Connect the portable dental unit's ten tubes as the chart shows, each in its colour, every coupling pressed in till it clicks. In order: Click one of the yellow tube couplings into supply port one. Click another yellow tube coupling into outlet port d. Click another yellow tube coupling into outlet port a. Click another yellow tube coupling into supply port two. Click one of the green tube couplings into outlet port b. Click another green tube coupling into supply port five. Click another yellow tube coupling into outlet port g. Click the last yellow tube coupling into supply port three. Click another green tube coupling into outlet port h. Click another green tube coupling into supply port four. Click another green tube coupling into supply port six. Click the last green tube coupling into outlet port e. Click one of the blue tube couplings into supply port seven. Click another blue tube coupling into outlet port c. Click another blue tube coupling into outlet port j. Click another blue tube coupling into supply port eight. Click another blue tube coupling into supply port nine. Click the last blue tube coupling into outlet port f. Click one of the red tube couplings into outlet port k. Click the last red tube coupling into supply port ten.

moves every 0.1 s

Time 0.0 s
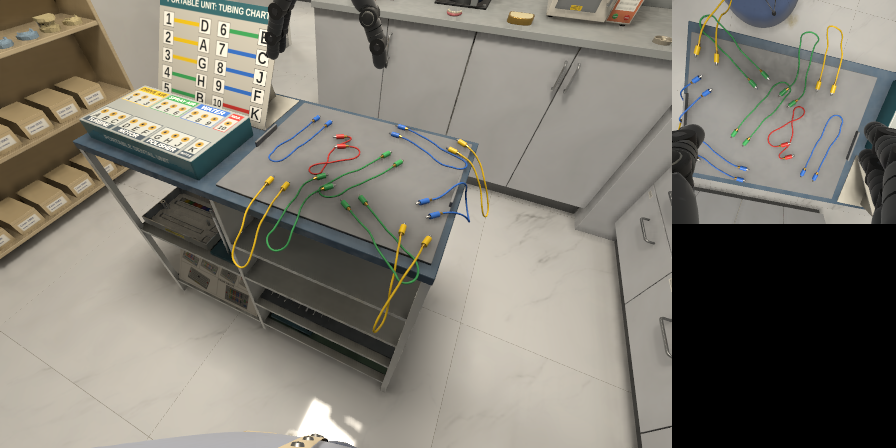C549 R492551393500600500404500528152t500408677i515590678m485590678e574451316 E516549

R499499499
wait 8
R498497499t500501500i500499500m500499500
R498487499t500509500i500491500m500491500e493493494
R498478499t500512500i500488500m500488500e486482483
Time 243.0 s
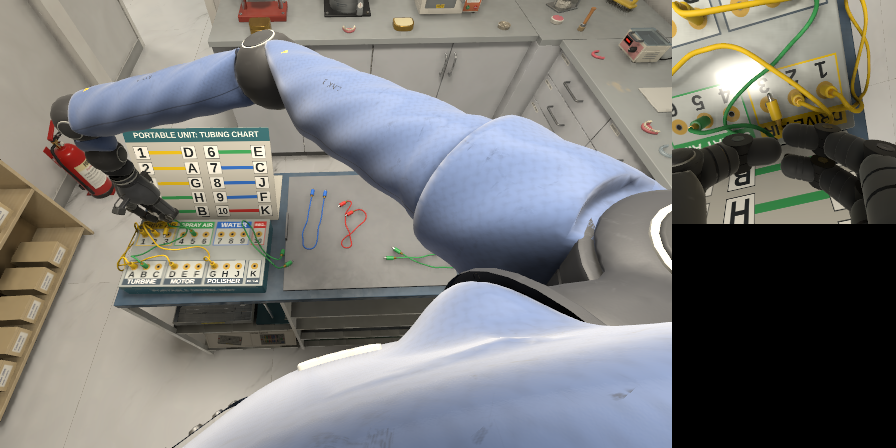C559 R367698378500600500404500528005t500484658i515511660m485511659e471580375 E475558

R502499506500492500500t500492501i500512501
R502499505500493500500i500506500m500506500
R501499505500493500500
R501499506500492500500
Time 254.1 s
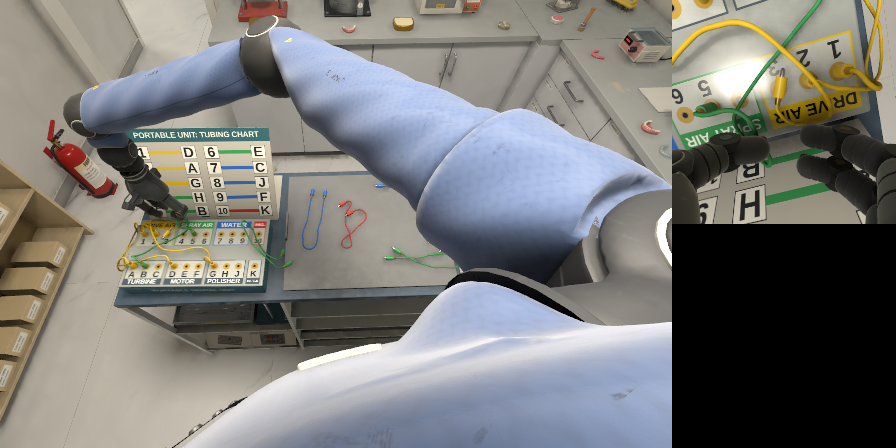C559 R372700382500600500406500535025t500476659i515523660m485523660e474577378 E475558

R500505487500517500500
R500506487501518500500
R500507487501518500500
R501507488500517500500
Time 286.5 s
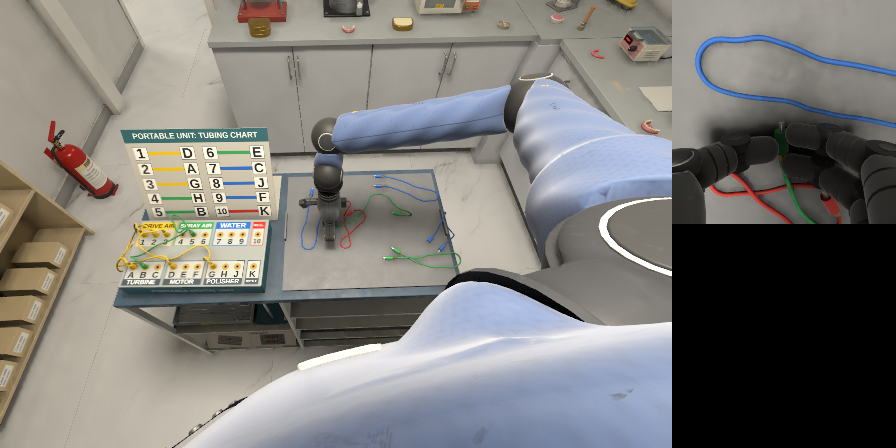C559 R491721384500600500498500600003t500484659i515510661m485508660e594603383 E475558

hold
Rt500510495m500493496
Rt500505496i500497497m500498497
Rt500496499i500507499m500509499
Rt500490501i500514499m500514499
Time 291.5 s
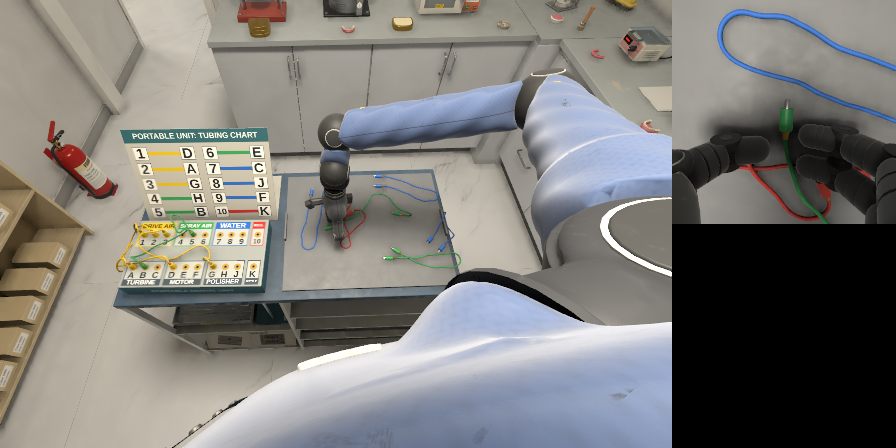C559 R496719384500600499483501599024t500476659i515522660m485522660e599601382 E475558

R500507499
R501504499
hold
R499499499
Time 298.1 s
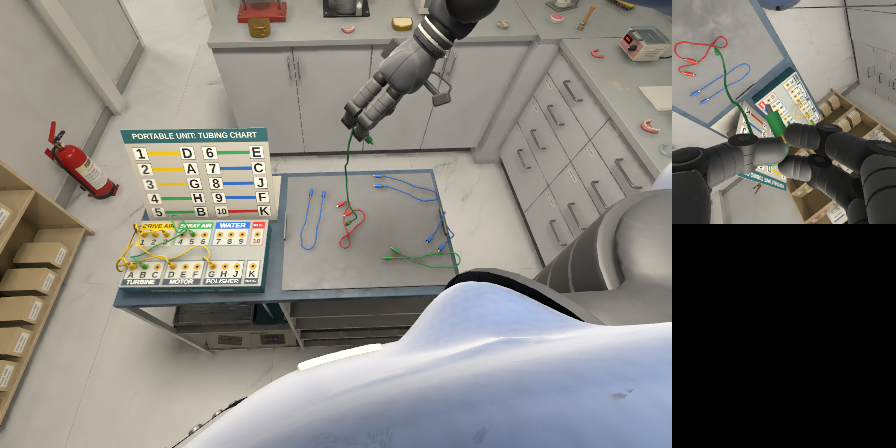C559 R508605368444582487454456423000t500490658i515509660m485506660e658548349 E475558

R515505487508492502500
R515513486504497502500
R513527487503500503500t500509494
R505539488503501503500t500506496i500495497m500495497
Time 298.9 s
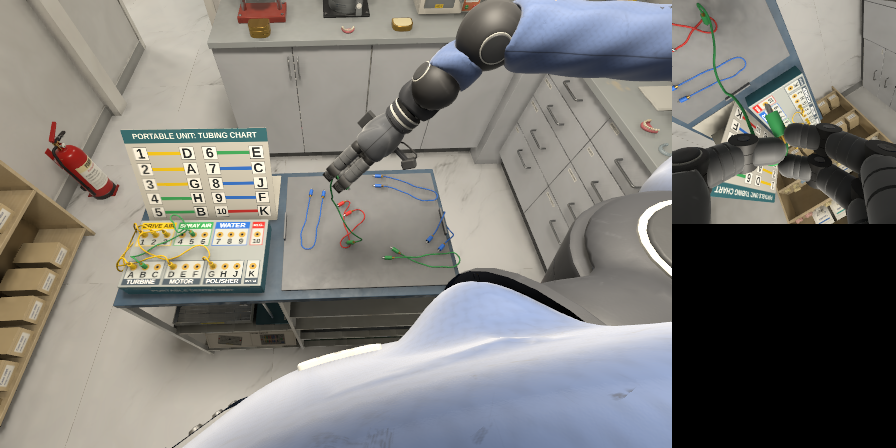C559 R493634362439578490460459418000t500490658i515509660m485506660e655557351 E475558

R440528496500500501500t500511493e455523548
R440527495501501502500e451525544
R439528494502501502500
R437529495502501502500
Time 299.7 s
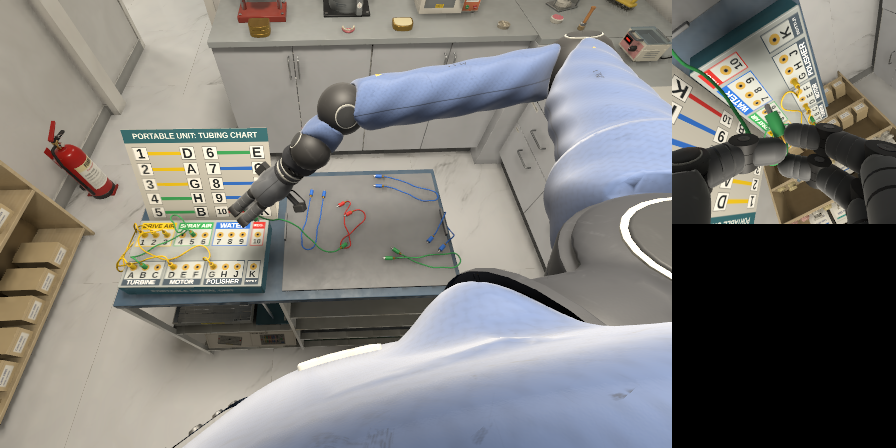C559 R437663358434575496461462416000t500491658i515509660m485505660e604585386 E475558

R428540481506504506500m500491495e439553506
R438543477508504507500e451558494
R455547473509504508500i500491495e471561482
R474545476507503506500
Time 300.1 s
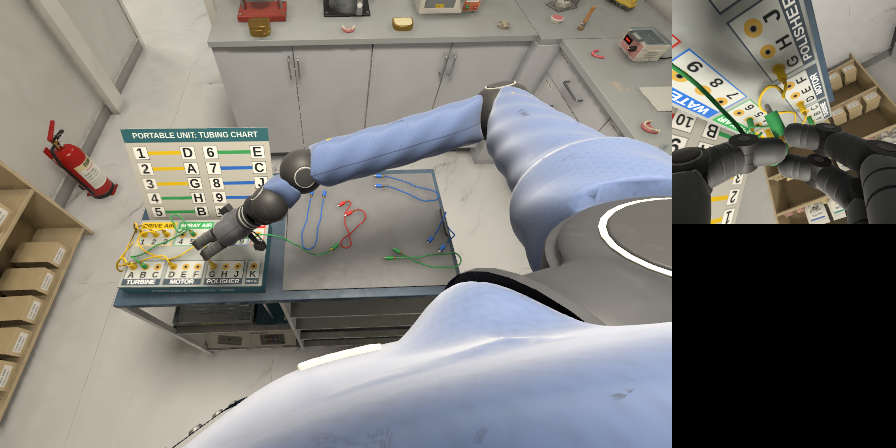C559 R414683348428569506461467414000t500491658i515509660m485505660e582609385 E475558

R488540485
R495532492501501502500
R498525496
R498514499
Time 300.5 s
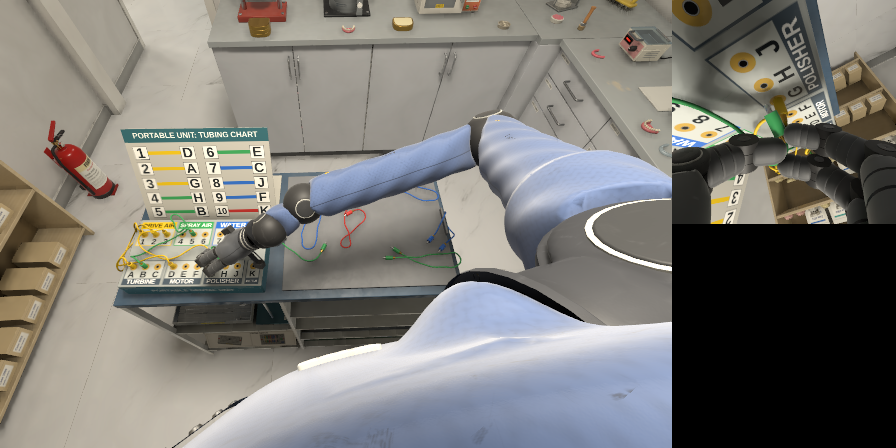C559 R412696346427567508461467414000t500491658i515509660m485505660e580621379 E475558

R499505499t500509495i500492496m500492496
Rt500506497i500495498m500495498
Rt500505498i500496498m500496498
Rt500505497
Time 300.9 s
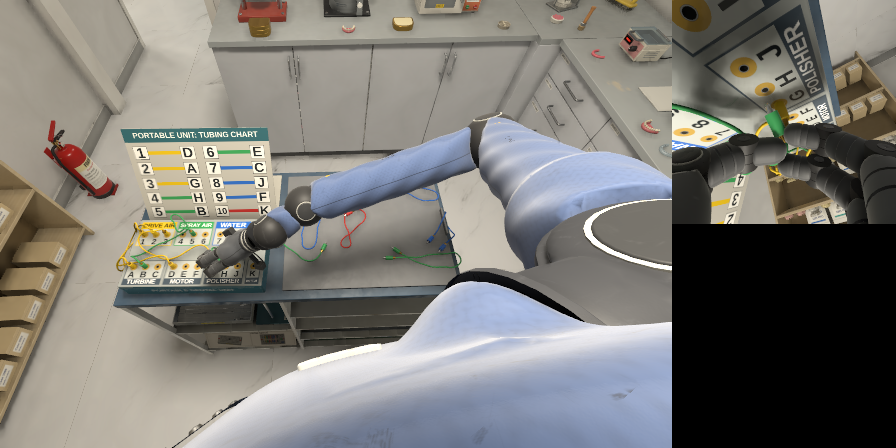C559 R412697346426567508461467414000t500490658i515509660m485505660e580622378 E475558

R498501498501501500500
R498506497e499501499
R498508497
R499507498
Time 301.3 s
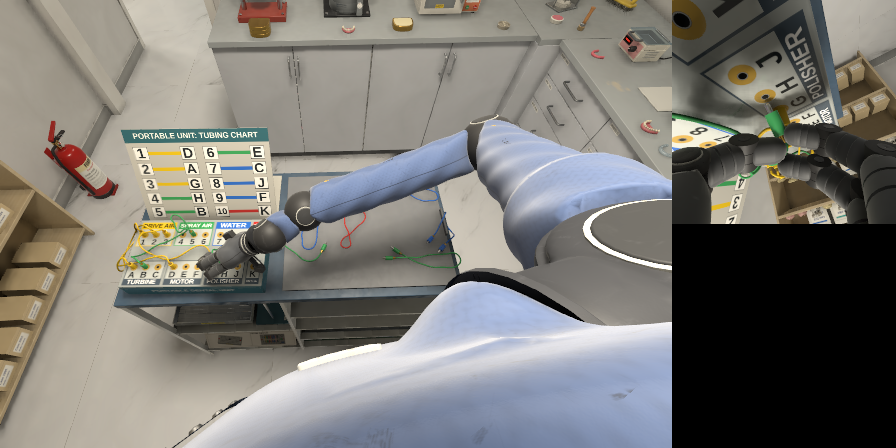C559 R411700346426567510460468414000t500490658i515509660m485505660e579623377 E475558

R500506498
R500505498
R500503498
R501502499
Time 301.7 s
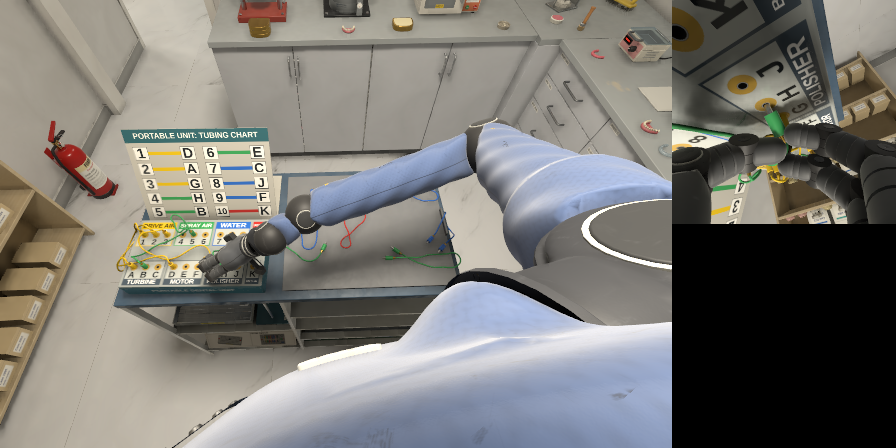C559 R411702345426567510460468414000t500491658i515509660m485505660e579625377 E475558

R503501499t500506496i500495497m500494497
R505500499t500507495i500493496m500493496
R507500499t500508495
R509500499t500510494i500491495m500492495
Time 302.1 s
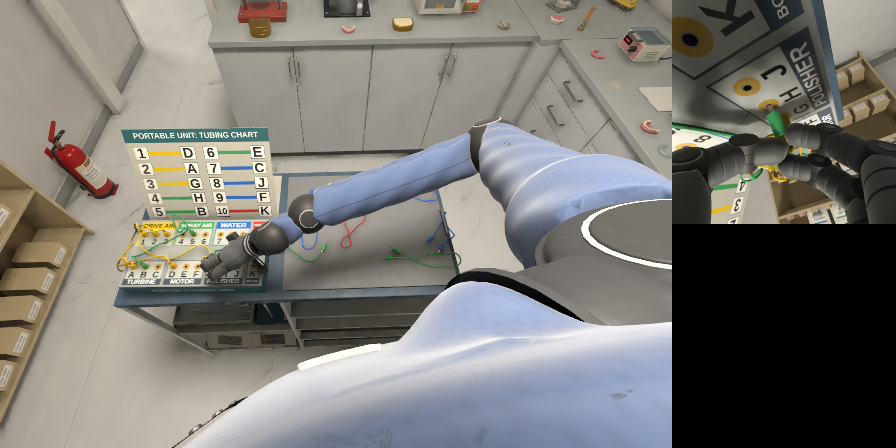C559 R413701346426567510460468414000t500491658i515510660m485505660e581624376 E475558

R509500499i500490495m500491495
R509501500t500511493i500489494m500490494
R507501500
hold
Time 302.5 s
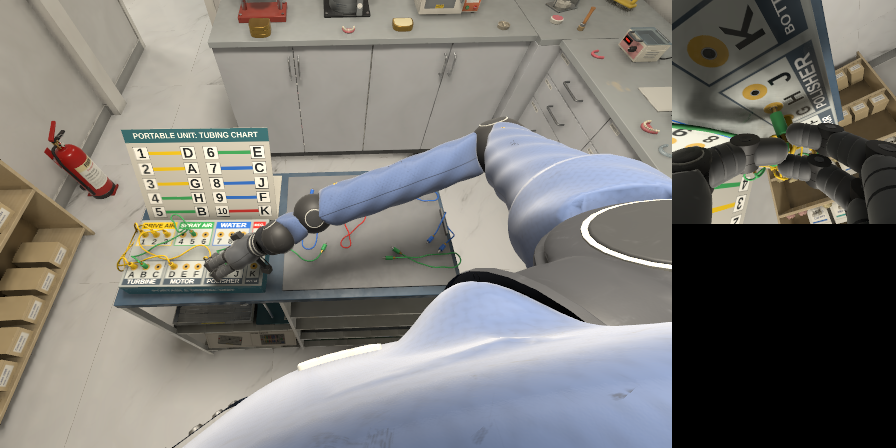C559 R416701346426566509460468414000t500492658i515511661m485505660e584624376 E475558

hold
R502502500
R503503500
R504505500
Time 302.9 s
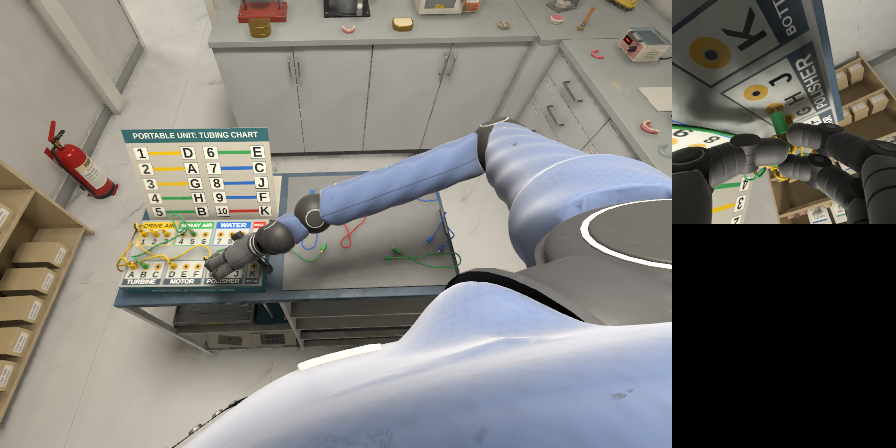C559 R416701346426566509460467414000t500492658i515511661m485505660e584624376 E475558

R503507500
R502509500
R502509500
R502509500
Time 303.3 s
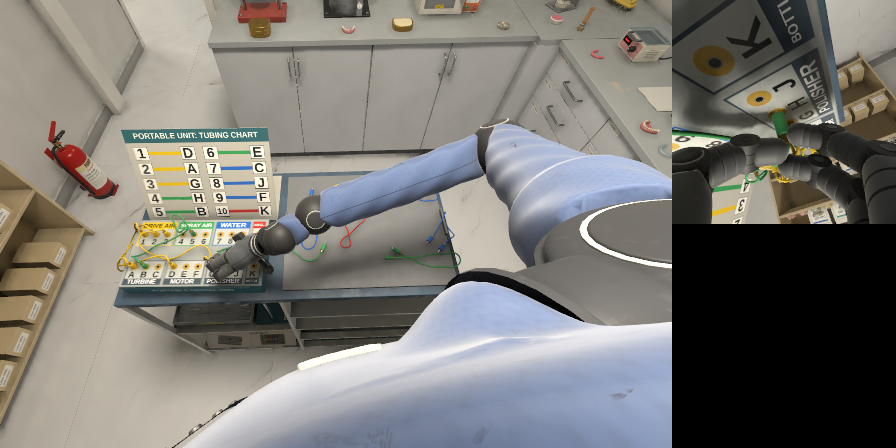C559 R416703346426566509460467414000t500492657i515512661m485505660e584624376 E475558

R502508500
hold
hold
R503503499t500507495i500489494m500492496
R503500499t500498498i500498496m500502498
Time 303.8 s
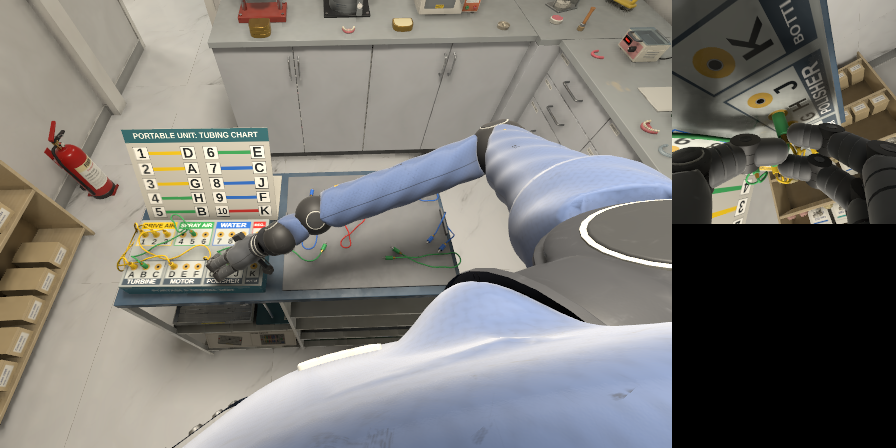C559 R416703346426566509460467414000t500492657i515512661m485505660e584625376 E475558

R502499499t500487502i500507498m500513500
R502498499t500484502i500511499m500517501
R503496498t500484502i500511500m500517501
R502494498t500492501i500506501m500509501
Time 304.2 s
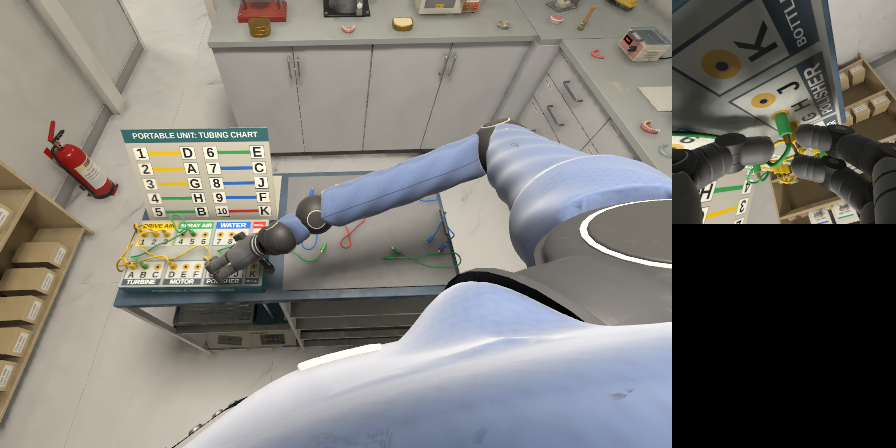C559 R417702346426567510460468414024t500476659i515522660m485522660e585624375 E475558

R503492498t500498500m500503500
R505489498
R508486498e510488505
R510484497
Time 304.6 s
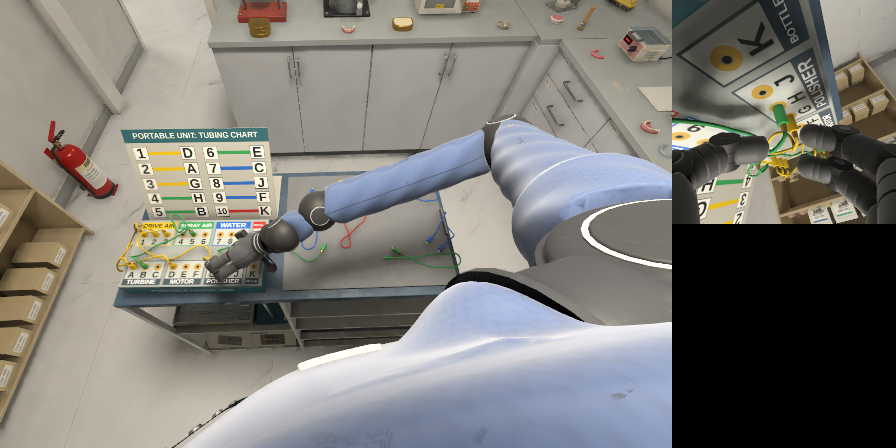C559 R420698346426567510460468414025t500475659i515523660m485523660e587621376 E475558

R508485497
R506488497
R503493499
hold
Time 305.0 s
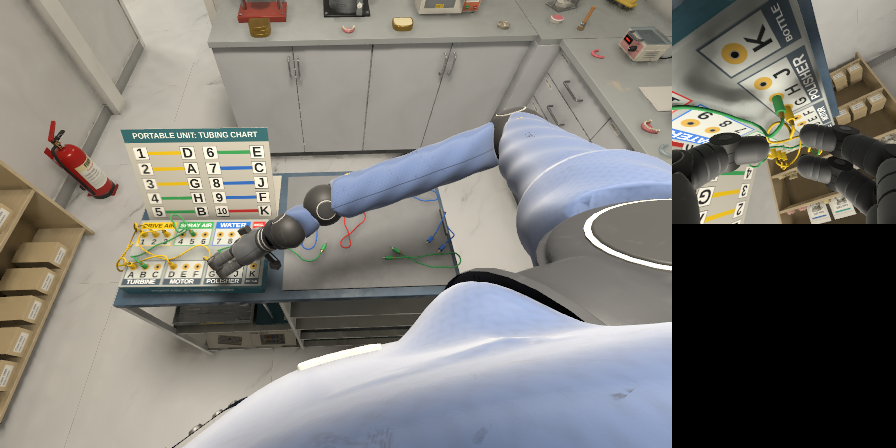C559 R422693345426567510460468414025t500475659i515523660m485523660e590618377 E475558

hold
hold
R509494502502497498500
R520489506505494496500
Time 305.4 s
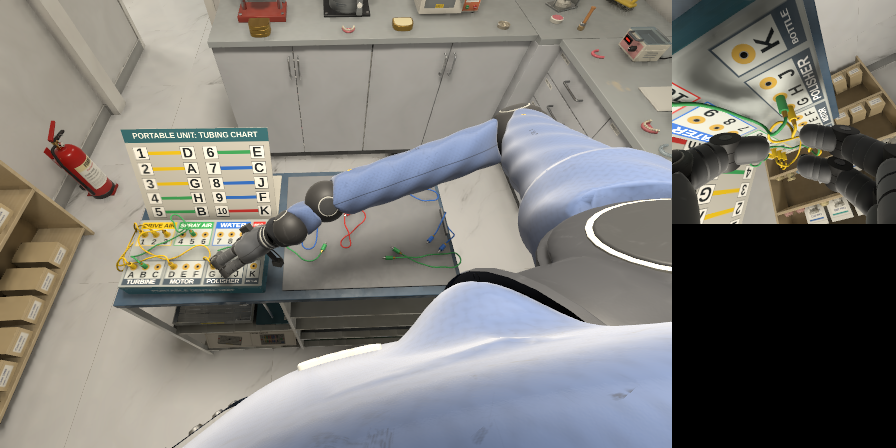C559 R427691347428569509463472411025t500476659i515523660m485523660e594614378 E475558

R526488509510489492500
R530491509514484487500e503461518
R533493509516479484500
R536495510516476482500
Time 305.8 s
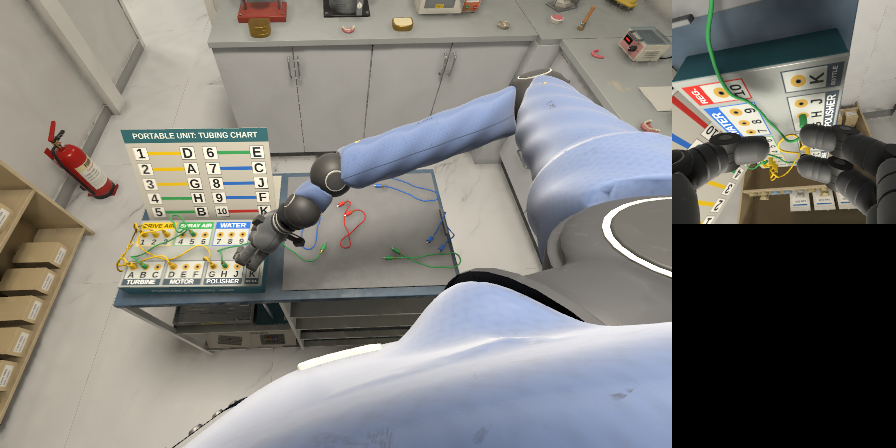C559 R440689351439579507484497401025t500476659i515523660m485523660e595602384 E475558

R537497509515475481500
R538499509514474481500
R538502508513472481500e490467515
R538505507511472482500e488469513
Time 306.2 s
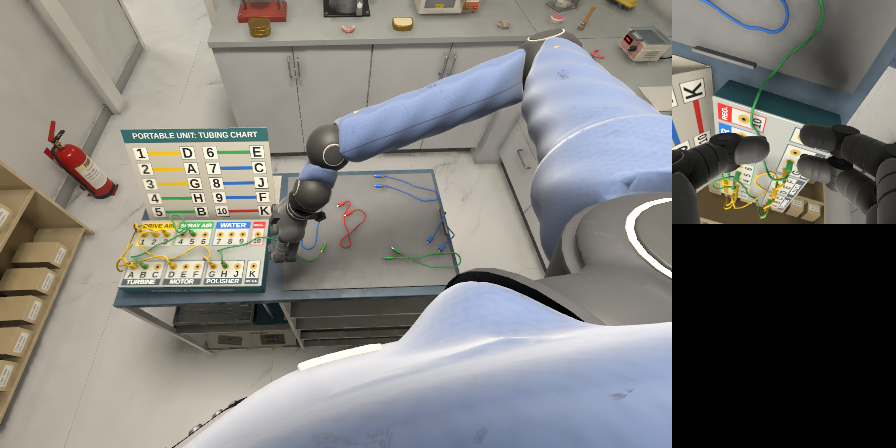C559 R457689355458591505526517405025t500476659i515523660m485523660e593587390 E475558

R536510504509471482500
R535514501508470482500
R532520499506470482500
R529524498505470483500
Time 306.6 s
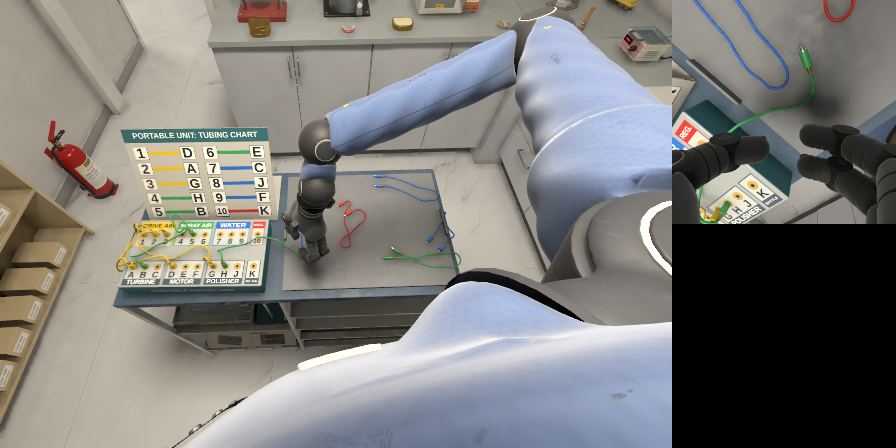C559 R473697356480598502569515429025t500476659i515523660m485523660e587580393 E475558

R524527495503471484500e469498509
R519527496502474485500
R512525497501481489500
R506522497500488493500
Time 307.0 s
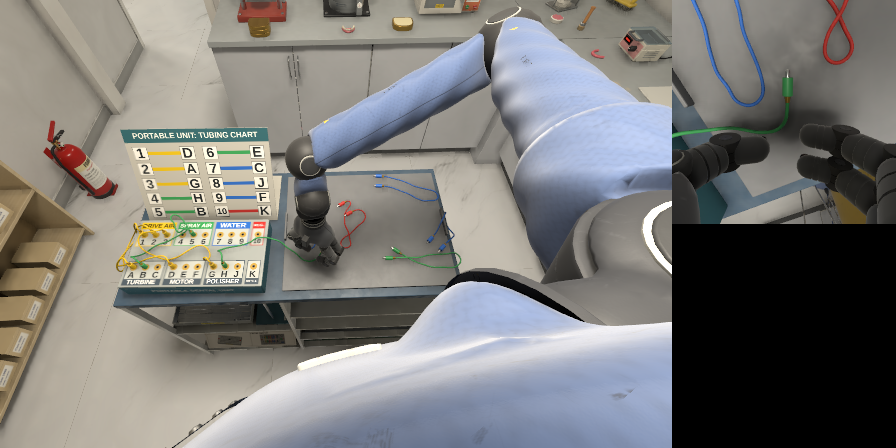C559 R482709355497600500590502456025t500476659i515523660m485523660e576581396 E475558

R502512498500494496500
R500503498
hold
hold
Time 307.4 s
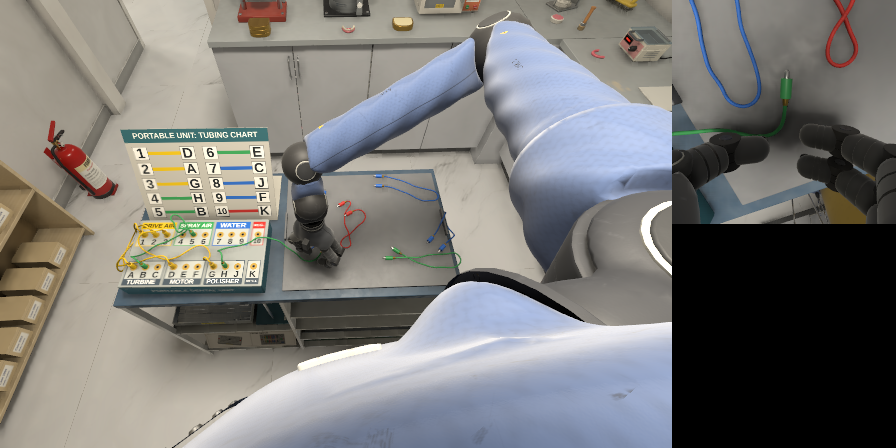C559 R482711355500600500591500460025t500476659i515523660m485523660e572583396 E475558

R502505504
R504511510
R505514513500499500500
R505516512
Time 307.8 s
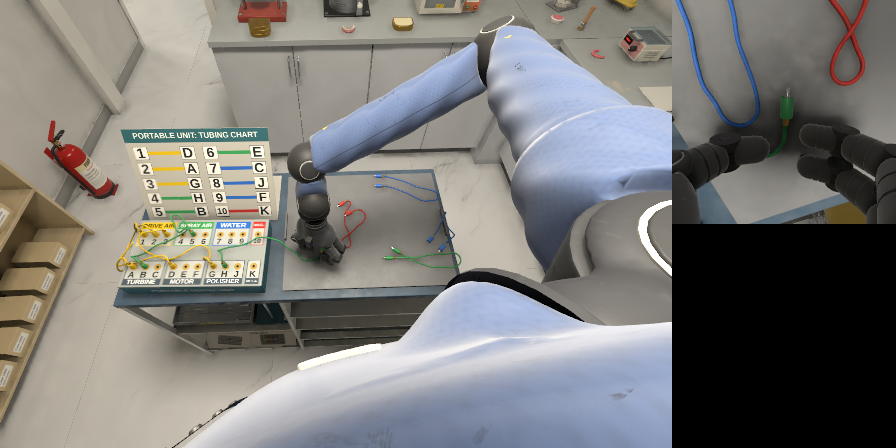C559 R484717360500600500592500460025t500476659i515523660m485523660e574585395 E475558

R503515506
R501511501
R499507499
R499504499
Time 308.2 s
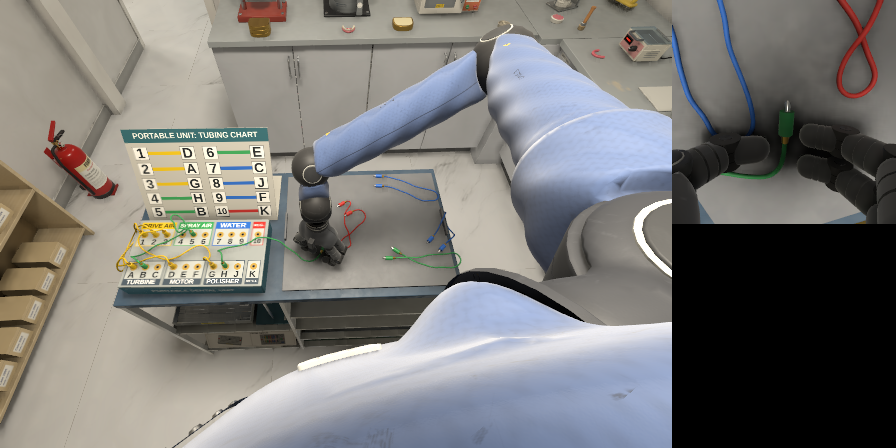C559 R484722361500600500592500460025t500476659i515523660m485523660e575588394 E475558

hold
R500500499
hold
Rt500501500
Rt500506500i500496500m500496500
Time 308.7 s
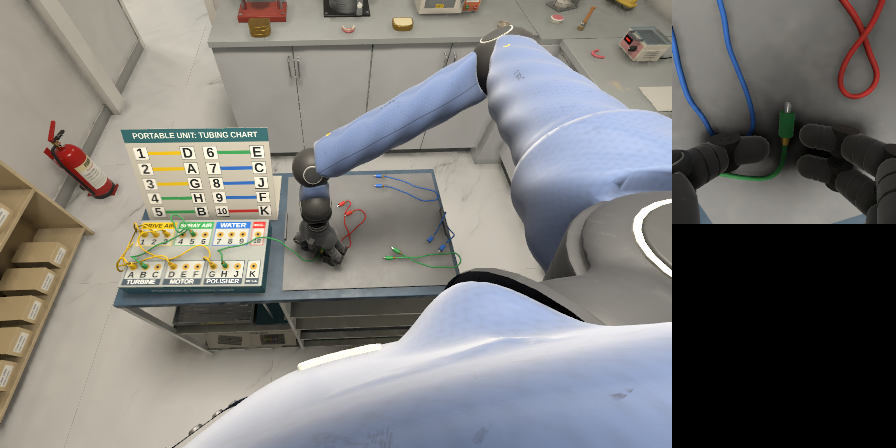C559 R484722361500600500592500460025t500475659i515523660m485523660e576588394 E475558

Ri500495500m500495500
Ri500495500m500495500
Rt500504500i500495500m500495500
Ri500495500m500495500
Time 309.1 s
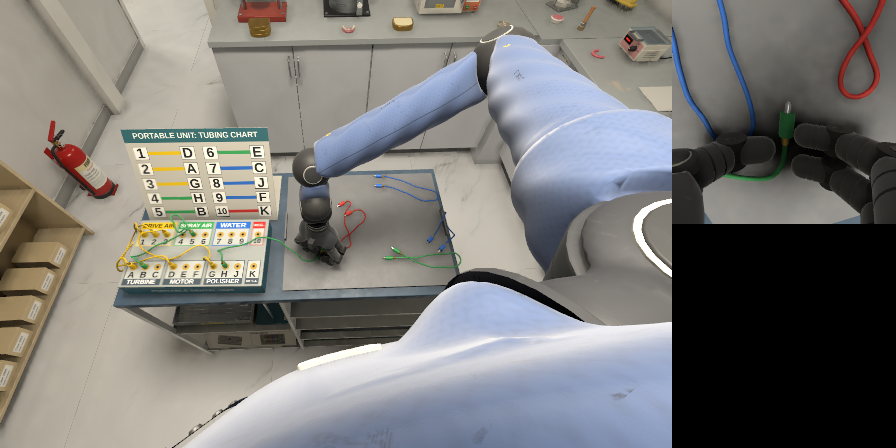C559 R484722361500600500592500460014t500481659i515517660m485517660e576588394 E475558

Rt500503500i500495500m500495500
Rt500503500i500495500m500495500
Rt500504500i500501500m500495500
Rt500504500i500502500m500495500
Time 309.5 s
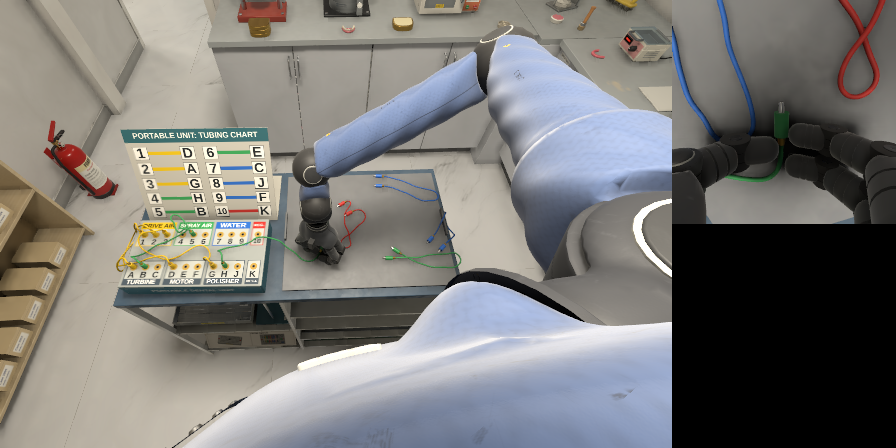C559 R484722361500600500592500460006t500484659i515514660m485511660e576588394 E475558

Rt500504500m500495500
Rt500504500m500495500
Rt500505500m500495500
Rm500495500
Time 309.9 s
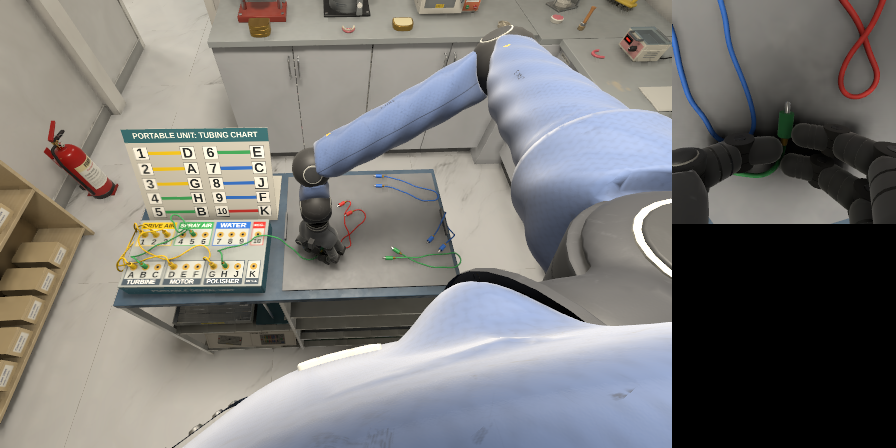C559 R484722361500600500592500460002t500487659i515516660m485508661e576588394 E475558

Rt500501499i500499500m500499499
R500500498t500505496i500495498m500495497
Rt500509493i500491496m500492494
Rt500513492i500489495m500489494
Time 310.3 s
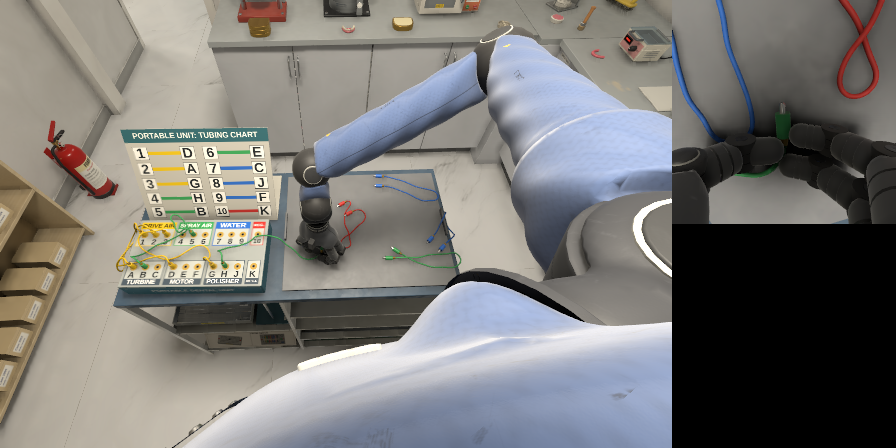C559 R484722361500600500592500460000t500489658i515513659m485506659e576588394 E475558

R499497499
R499495499
R499492499t500510494i500493497
R500489499
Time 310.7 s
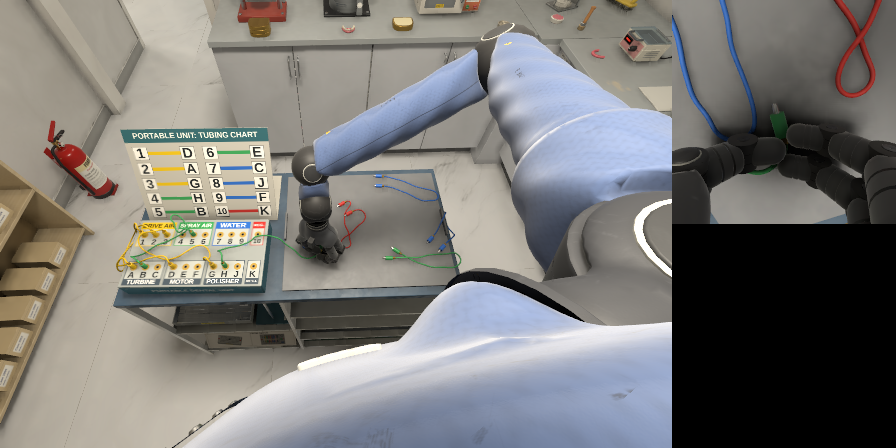C559 R484720361500600500592500460000t500490658i515511659m485505660e576587394 E475558

R500484499t500508496i500495498m500493497
R500481498t500504498i500498499m500495498e502487503
R499482498i500497499
R499486499t500505497
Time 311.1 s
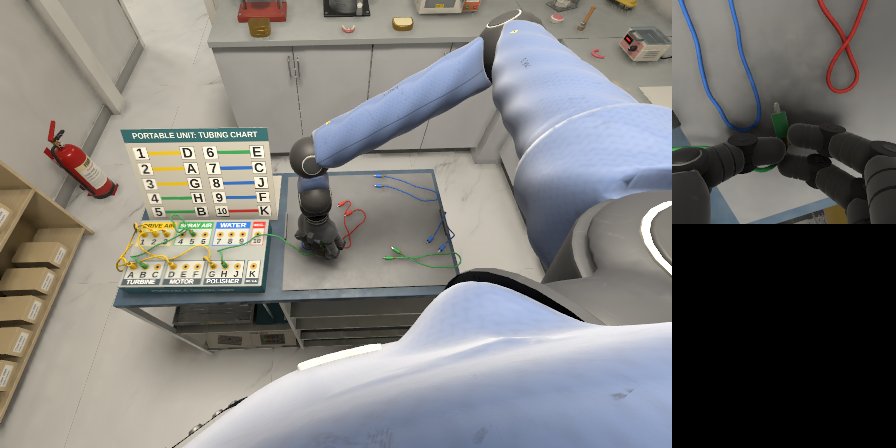C559 R484713361499600500592500460000t500490658i515512659m485505660e576582396 E475558

R500492499
hold
hold
hold
R496486499500501500500
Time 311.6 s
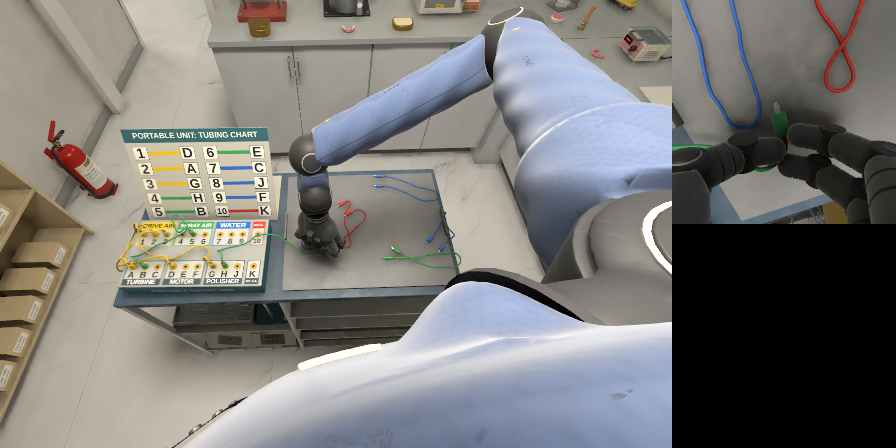C559 R484711361500600500592500460000t500490658i515512659m485505660e576581396 E475558

R491473498499502501500
R484464498498504503500
R477458498497506504500t500507496i500495498m500494497
R470455498496508505500t500508495i500494497m500493496e498477505
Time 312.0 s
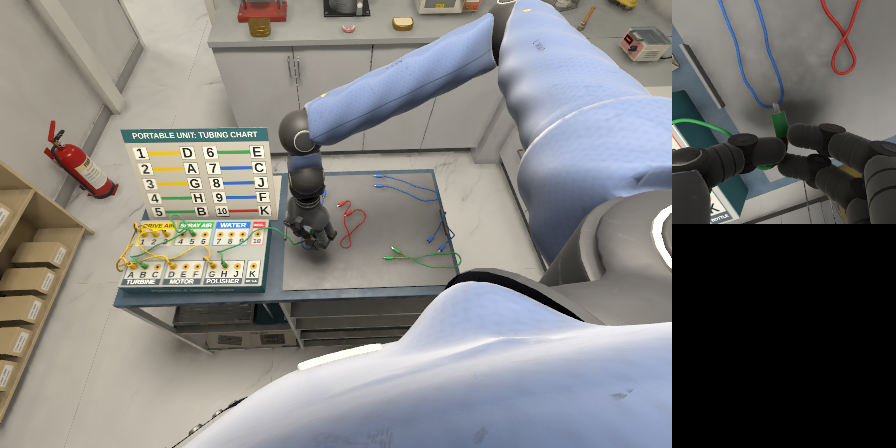C559 R476695360494600497588504453000t500490658i515512659m485505660e576575397 E475558

R464455497496508505500t500509494m500492495
R461455498495508505500t500510494i500492496m500491495
R459457497495508505500t500511493m500490495
R457460497495508505500
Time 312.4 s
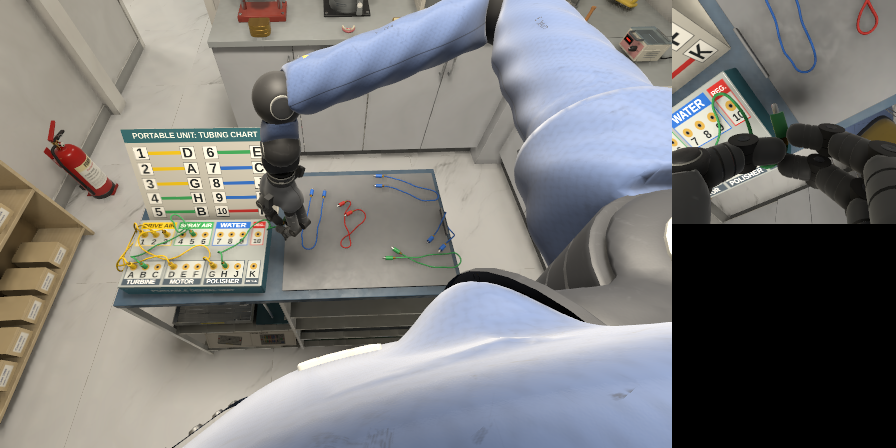C559 R458676359486599491581507442000t500490658i515511660m485505660e570566400 E475558

R455462498495508506500m500490494
R452467499494508506500i500492495e482492503
R449471499494509505500e476495503
R446476499494508505500t500510494i500493496m500491495e474497503
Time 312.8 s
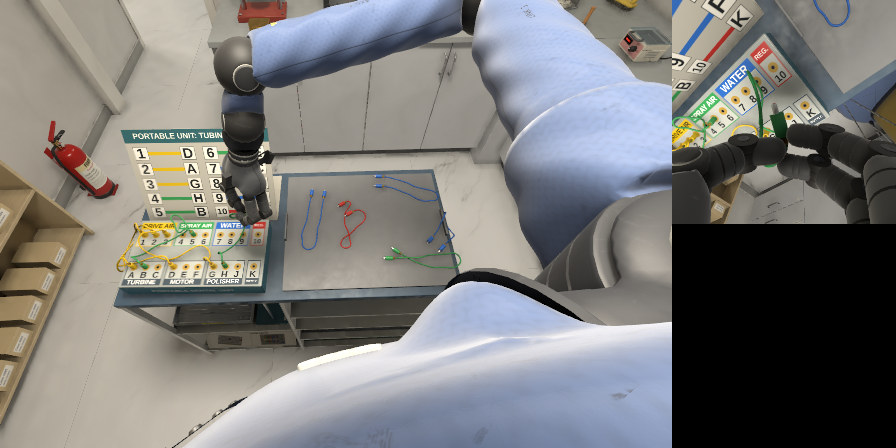C559 R436662359477596485572507431000t500490658i515511659m485505660e560562402 E475558

R445480500494508505500t500511493i500492496m500490495
R444483500494508505500m500490494
R444485500494508506500
R444486500494508506500
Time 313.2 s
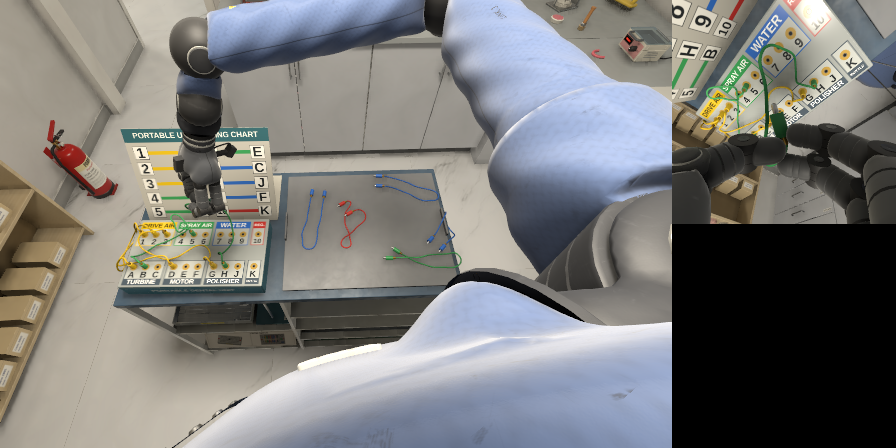C559 R412655359468592479563504423000t500490658i515511660m485505660e545563402 E475558

R444486500494508505500
R443486500494508505500e467506497
R444486500494508505500
R443485501494508505500
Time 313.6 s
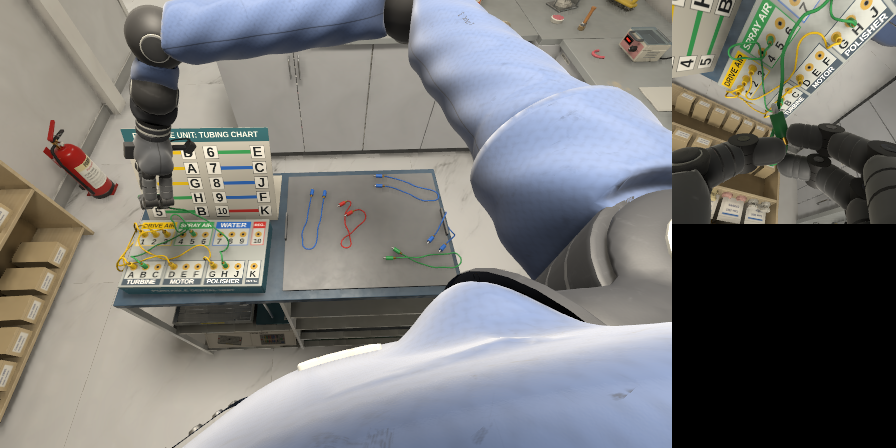C559 R386648360460588474553499415000t500490658i515511660m485505660e530565400 E475558

R444487501493508505500
R443491501493507505500
R447499503493507504500
R465520506493508504500
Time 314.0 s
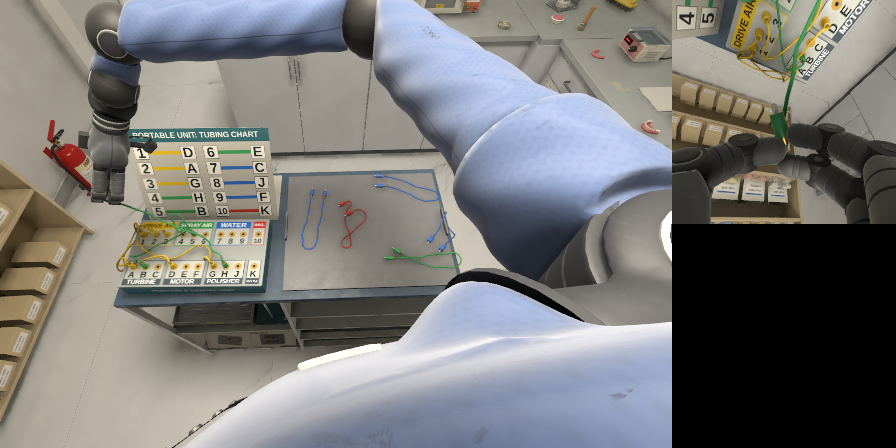C559 R363646361452582468544491411000t500490658i515511660m485505660e514570397 E475558

R488541509493508505500
R510552510493507505500e527545496
R524553509493507505500
R527554508492507504500
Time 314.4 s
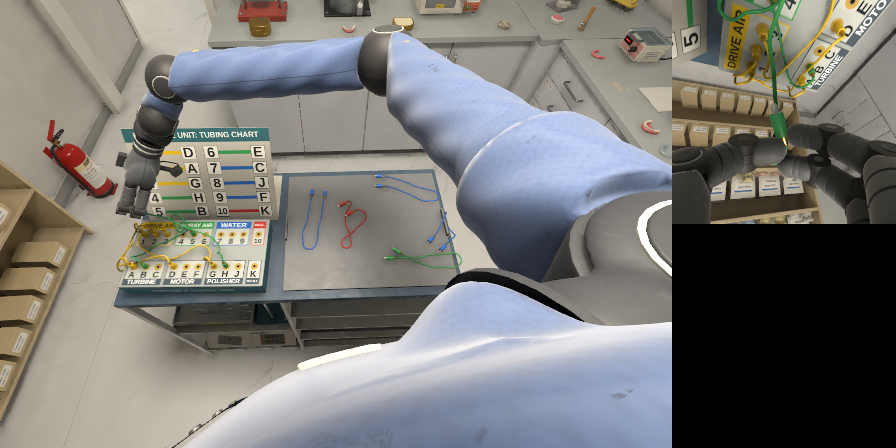C559 R367669365444575464535483408000t500490658i515511660m485505660e522588394 E475558

R525555506492507504500
R519553504492506503500t500510494i500493496m500491495
R514550502493505503500t500511493i500492495m500490494
R508541501495504502500t500508495i500495497m500493496
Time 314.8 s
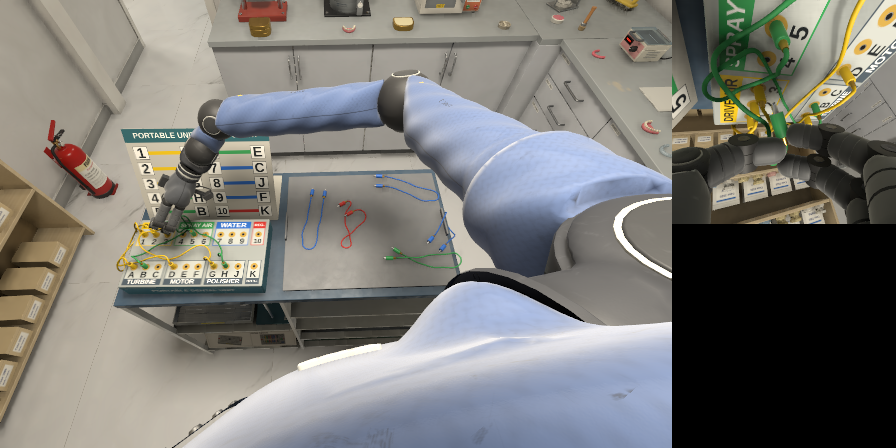C559 R374691367438568461529473408000t500490658i515511660m485505660e533606389 E475558

R504531500497503501500i500494497m500492496
R501516499499502501500t500510494i500493496m500491495
Rt500507496i500495498m500493497
R501499499t500505497i500496498m500494497
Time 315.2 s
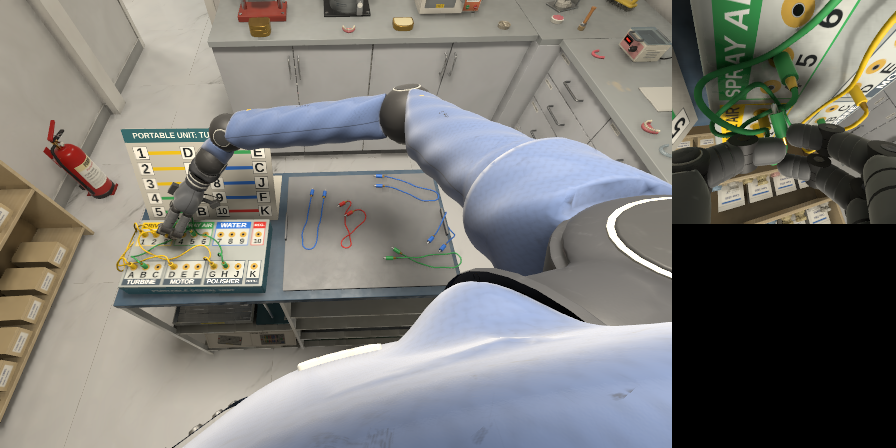C559 R375697368437566461527472408000t500490659i515511660m485505660e535612387 E475558

Ri500497498m500495497
hold
hold
R499500499
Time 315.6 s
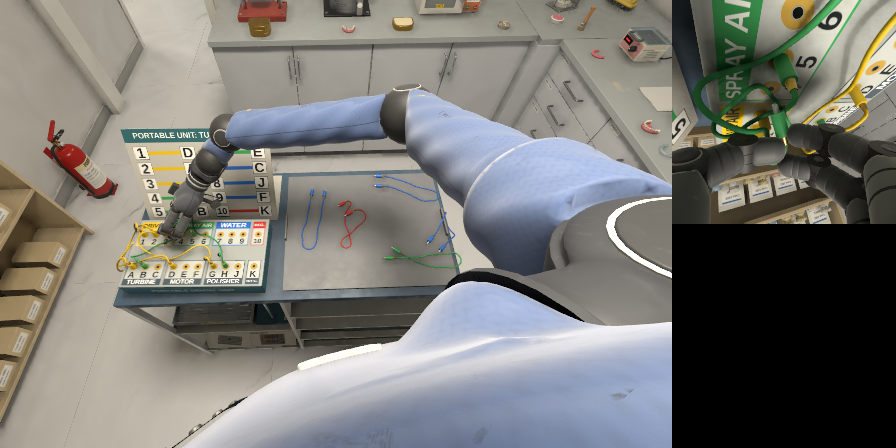C559 R375697368437567461527472408000t500490659i515512660m485505660e535612387 E475558

hold
R499499498
hold
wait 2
R503492498502498499500
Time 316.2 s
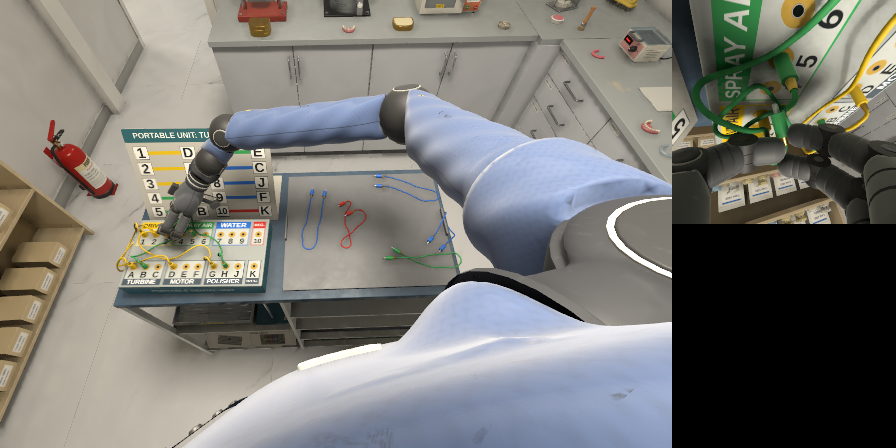C559 R375698368437567461527472408000t500490659i515512660m485505660e535612387 E475558

R506486496505496499500e500483508
R506487495510491497500t500506496i500496498m500494497e491474511
R504492493515485496500t500505497m500495497
R501495491518481494500t500506496m500494497
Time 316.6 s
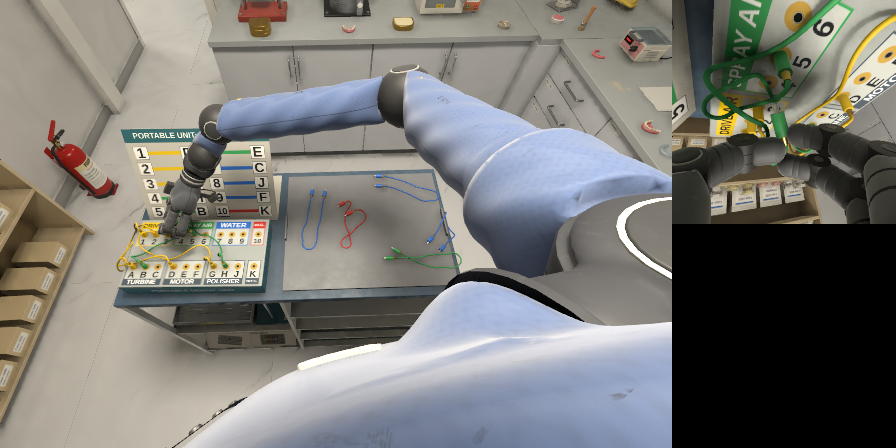C559 R377693366444574463539484409000t500490659i515512660m485505660e531602391 E475558

R501498490519479493500t500507496i500495498m500493497
R501500490518477493500t500508495i500494497m500492496
R501501490517476492500t500510494i500493496m500491495
R501501491516476491500t500511493i500492496
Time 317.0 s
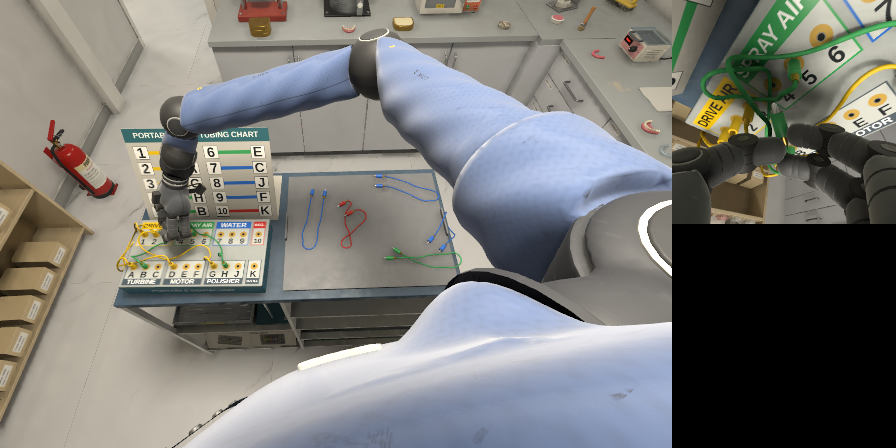C559 R379694362463588470567502426000t500490659i515511660m485505660e515587393 E475558

R500502490514475491500t500512492i500491495m500490494
R500503491513474490500
R500503491512474490500
R499504492509476490500
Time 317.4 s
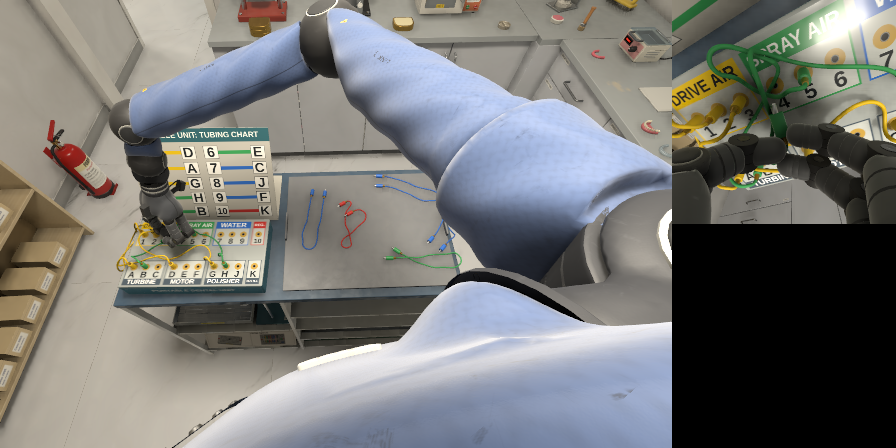C559 R380696359486597478590504458000t500490659i515511660m485505660e494574389 E475558

R499505494507478490500
R500508495505483492500e457487480
R500510496503490495500
R500507497502495498500t500510494i500492496m500491495
